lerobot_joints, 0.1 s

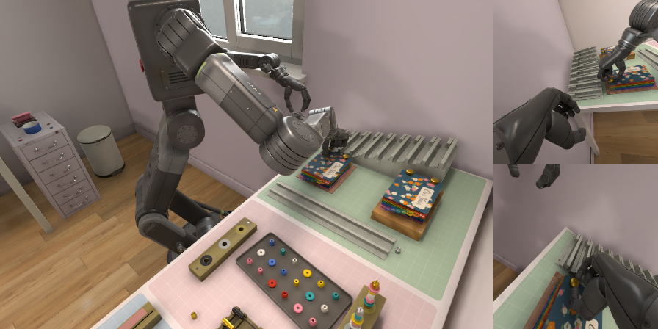R joints 38 48 -69 99 36 -38 28, 454 -177 39, 5 2 -100, 85 52 5, 6, tips 16 32 106, 18 61 107, 7 45 63, -10 43 56, -22 42 51. L joints 32 39 -55 103 57 -41 14, 433 55 112, -6 -37 -93, -80 58 -18, 31, tips 15 -24 124, 21 -70 125, 4 -69 125, -12 -70 122, -28 -72 109. Torso joints 393. Base. Camera -50 -902 644, 20 77 -60, 95 -30 -7
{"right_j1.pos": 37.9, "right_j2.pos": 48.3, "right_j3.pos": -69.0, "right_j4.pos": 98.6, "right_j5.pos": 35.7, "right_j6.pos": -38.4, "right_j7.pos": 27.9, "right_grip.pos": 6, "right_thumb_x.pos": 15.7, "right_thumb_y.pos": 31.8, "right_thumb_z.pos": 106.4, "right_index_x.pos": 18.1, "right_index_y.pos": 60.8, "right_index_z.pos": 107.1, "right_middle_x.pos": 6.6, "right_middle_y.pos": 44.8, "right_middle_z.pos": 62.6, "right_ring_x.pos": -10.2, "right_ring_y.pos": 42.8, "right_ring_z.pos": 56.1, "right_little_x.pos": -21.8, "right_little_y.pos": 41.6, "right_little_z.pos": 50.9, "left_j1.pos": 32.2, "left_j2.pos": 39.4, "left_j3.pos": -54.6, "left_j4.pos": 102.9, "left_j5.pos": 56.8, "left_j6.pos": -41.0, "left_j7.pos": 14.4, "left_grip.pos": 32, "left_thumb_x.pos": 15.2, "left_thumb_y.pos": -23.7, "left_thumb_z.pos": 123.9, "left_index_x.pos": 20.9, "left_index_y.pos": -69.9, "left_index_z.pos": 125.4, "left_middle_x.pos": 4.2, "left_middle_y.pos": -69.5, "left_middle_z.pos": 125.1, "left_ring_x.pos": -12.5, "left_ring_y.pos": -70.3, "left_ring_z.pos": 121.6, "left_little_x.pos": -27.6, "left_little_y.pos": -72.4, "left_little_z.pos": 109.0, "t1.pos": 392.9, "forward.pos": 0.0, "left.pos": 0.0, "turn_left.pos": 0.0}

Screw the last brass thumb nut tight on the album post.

{"right_j1.pos": 32.7, "right_j2.pos": 45.9, "right_j3.pos": -63.7, "right_j4.pos": 100.9, "right_j5.pos": 24.4, "right_j6.pos": -45.8, "right_j7.pos": 40.9, "right_grip.pos": 0, "right_thumb_x.pos": 20.3, "right_thumb_y.pos": 41.0, "right_thumb_z.pos": 102.1, "right_index_x.pos": 19.3, "right_index_y.pos": 51.2, "right_index_z.pos": 103.2, "right_middle_x.pos": 6.6, "right_middle_y.pos": 44.9, "right_middle_z.pos": 62.6, "right_ring_x.pos": -10.6, "right_ring_y.pos": 42.3, "right_ring_z.pos": 55.6, "right_little_x.pos": -21.4, "right_little_y.pos": 41.5, "right_little_z.pos": 50.9, "left_j1.pos": 32.2, "left_j2.pos": 39.4, "left_j3.pos": -54.6, "left_j4.pos": 102.9, "left_j5.pos": 56.9, "left_j6.pos": -41.0, "left_j7.pos": 14.3, "left_grip.pos": 32, "left_thumb_x.pos": 15.2, "left_thumb_y.pos": -23.7, "left_thumb_z.pos": 123.9, "left_index_x.pos": 20.9, "left_index_y.pos": -70.3, "left_index_z.pos": 125.1, "left_middle_x.pos": 4.2, "left_middle_y.pos": -69.9, "left_middle_z.pos": 125.4, "left_ring_x.pos": -12.5, "left_ring_y.pos": -70.3, "left_ring_z.pos": 121.7, "left_little_x.pos": -27.5, "left_little_y.pos": -72.3, "left_little_z.pos": 109.0, "t1.pos": 392.8, "forward.pos": 0.0, "left.pos": -0.1, "turn_left.pos": 0.0}
